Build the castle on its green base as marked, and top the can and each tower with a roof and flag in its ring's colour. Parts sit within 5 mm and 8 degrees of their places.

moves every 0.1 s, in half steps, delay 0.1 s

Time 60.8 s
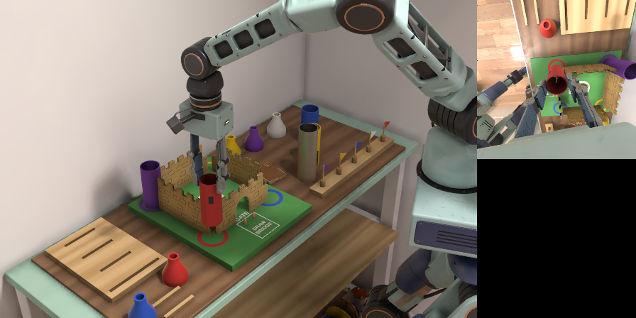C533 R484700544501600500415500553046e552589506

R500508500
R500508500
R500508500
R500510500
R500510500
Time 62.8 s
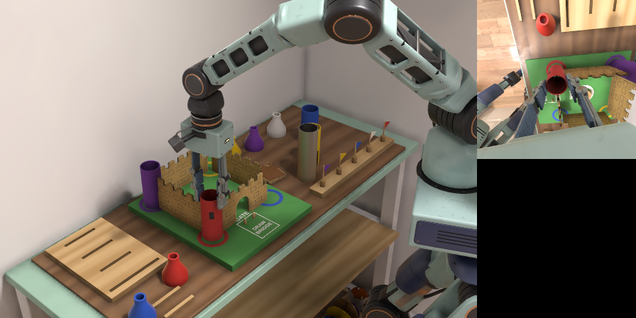C533 R484711544500600500415500553046e547593506

R500508500
hold
hold
hold
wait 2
R500500500500500500512
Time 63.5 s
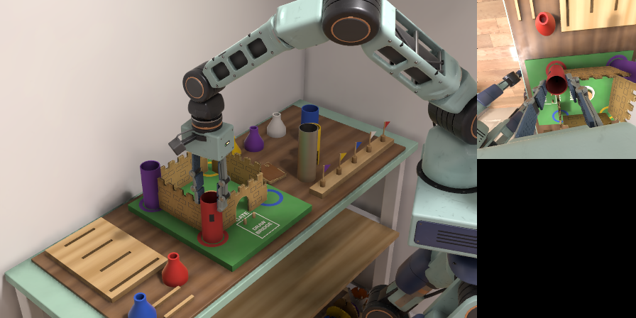C533 R484712544500600500415500553046e547594506

hold
hold
R500500500
R500490500500500500508
R500470500
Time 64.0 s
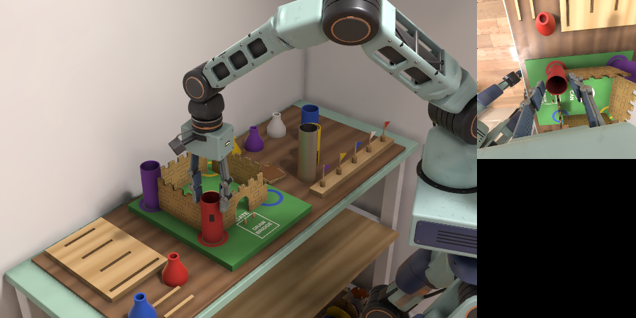C533 R484712544500600500415500553058e547594506

R509448511500496500500
R528438532500486500500
R552440557500478500500
R571452578500472500500
R581464590500466500500
